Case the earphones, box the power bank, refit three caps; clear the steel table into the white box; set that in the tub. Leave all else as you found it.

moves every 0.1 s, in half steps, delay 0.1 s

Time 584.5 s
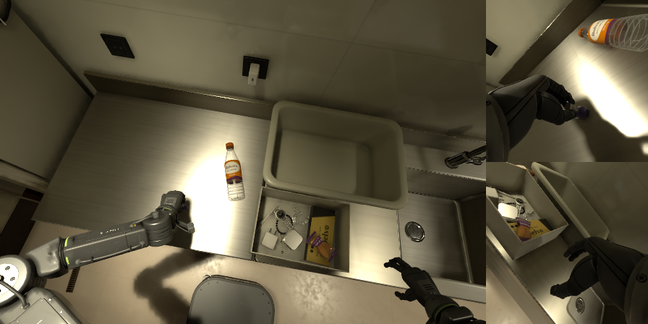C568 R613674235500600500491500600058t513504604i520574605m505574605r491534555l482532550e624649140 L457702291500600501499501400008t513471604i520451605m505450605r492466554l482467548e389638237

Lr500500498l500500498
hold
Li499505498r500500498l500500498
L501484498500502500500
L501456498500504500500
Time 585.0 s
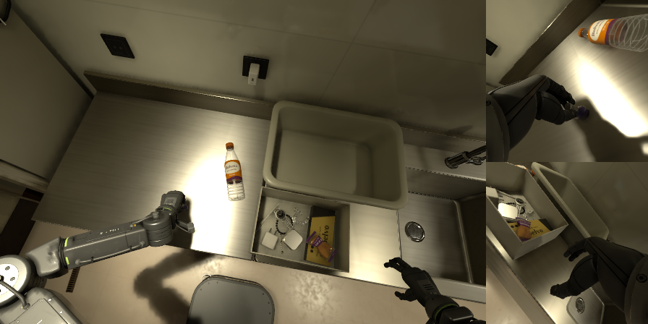C568 R613674235500600500491500600058t513504604i520574605m505574605r491534555l482532550e624649140 L457702291500600501499501400008t513471605i520452606m505450605r492467550l482467545e389638237

L514422493500516500500
L534394484500534500500m500504499r500499499l500499499
L563384474500548500500e506454499
L589388463500556500500e525444517
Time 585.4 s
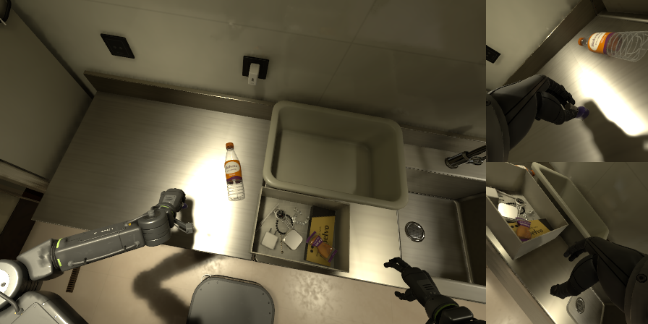C568 R613673235500600500491500600058t513504604i520574605m505574605r491534555l482532550e624649140 L460690290500600501488501401008t513471605i520452605m506450605r492466549l482466544e388634235

L612402454500560500500
L627418450500562500500r500499499l500499500
L636434446500562500500
L641448443498564499500e581446559
